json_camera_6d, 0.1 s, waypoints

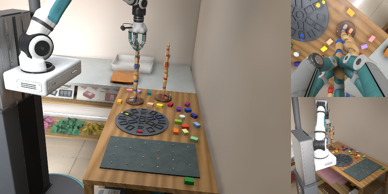R -48 -288 1633, -6 91 41, 39 -36 85, 8, tips 0 -13 147, 10 -3 146, 7 10 147, -7 9 145, -11 -3 145. Base. Camera 790, 6 -91 -41
{"arm": {"position": [-0.048, -0.288, 1.633], "rotation": [-0.917, -0.216, 0.336, 0.394, -0.358, 0.846], "gripper": 0.008, "thumb": [0.000, -0.013, 0.147], "index": [0.010, -0.003, 0.146], "middle": [0.007, 0.010, 0.147], "ring": [-0.007, 0.009, 0.145], "little": [-0.011, -0.003, 0.145]}, "base": [0.000, 0.000, 0.000]}

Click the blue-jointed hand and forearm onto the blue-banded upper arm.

{"arm": {"position": [-0.050, -0.281, 1.636], "rotation": [-0.918, -0.217, 0.331, 0.390, -0.359, 0.848], "gripper": 0.000, "thumb": [0.000, -0.003, 0.142], "index": [0.000, 0.001, 0.140], "middle": [-0.002, -0.001, 0.138], "ring": [0.000, -0.001, 0.139], "little": [0.000, 0.000, 0.139]}, "base": [0.000, 0.000, 0.000]}
